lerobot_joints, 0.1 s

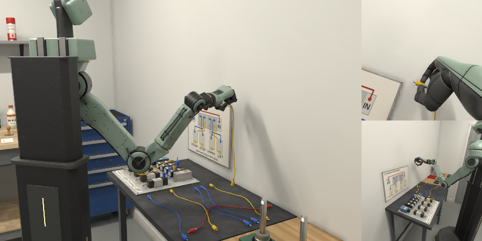R joints 73 33 110 46 -63 -9, 454 -583 413, 75 -29 -59, 39 -53 75, 1, tips 24 41 128, 24 67 131, 8 54 75, -14 52 67. Torso joints 668. Base. Camera -1187 -768 651, 95 24 -19, 25 -97 0
{"j1.pos": 73.0, "j2.pos": 32.5, "j3.pos": 110.2, "j4.pos": 45.5, "j5.pos": -63.2, "j6.pos": -9.2, "grip.pos": 1, "thumb_x.pos": 24.2, "thumb_y.pos": 40.7, "thumb_z.pos": 128.3, "index_x.pos": 24.5, "index_y.pos": 67.4, "index_z.pos": 130.9, "middle_x.pos": 8.1, "middle_y.pos": 53.9, "middle_z.pos": 75.2, "ring_x.pos": -13.6, "ring_y.pos": 52.0, "ring_z.pos": 66.8, "t1.pos": 668.4, "forward.pos": 0.0, "left.pos": 0.0, "turn_left.pos": 0.0}

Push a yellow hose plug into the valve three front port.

{"j1.pos": 73.1, "j2.pos": 33.0, "j3.pos": 110.1, "j4.pos": 46.4, "j5.pos": -63.0, "j6.pos": -10.1, "grip.pos": 0, "thumb_x.pos": 25.3, "thumb_y.pos": 48.0, "thumb_z.pos": 124.6, "index_x.pos": 25.5, "index_y.pos": 61.6, "index_z.pos": 128.7, "middle_x.pos": 8.1, "middle_y.pos": 54.0, "middle_z.pos": 75.1, "ring_x.pos": -13.6, "ring_y.pos": 52.0, "ring_z.pos": 66.5, "t1.pos": 668.3, "forward.pos": 0.1, "left.pos": 0.0, "turn_left.pos": 0.0}
